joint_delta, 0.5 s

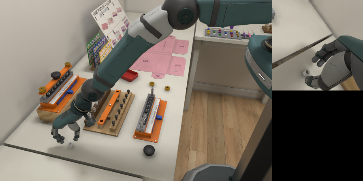R joints -9 81 59 3 0, 760 128 845, 0 0 -100, 99 16 0, 33, tips 15 23 124, 24 71 125, 6 71 125. Torso joints 801. Base. Camera 469 657 1486, 6 -79 -60, -100 -8 0

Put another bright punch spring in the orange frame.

R500525481493501491t500504500i500496500m500496500 B500500500
